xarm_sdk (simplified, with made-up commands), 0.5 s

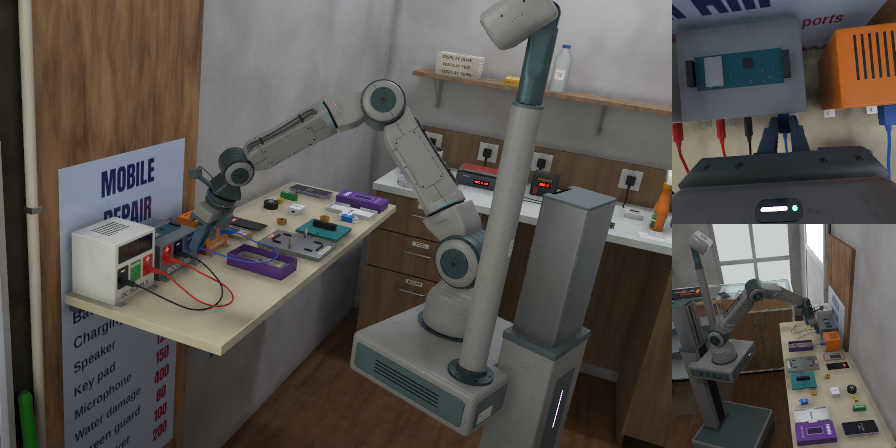R 592 312 959, 37 15 -92, 35 -94 -1, 16. Camera -594 1189 1548, 62 -71 -33, -72 -68 12
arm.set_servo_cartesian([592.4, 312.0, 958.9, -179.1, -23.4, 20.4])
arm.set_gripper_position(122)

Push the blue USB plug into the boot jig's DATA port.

arm.set_servo_cartesian([593.9, 311.5, 958.7, -178.9, -24.9, 20.1])
arm.set_gripper_position(0)
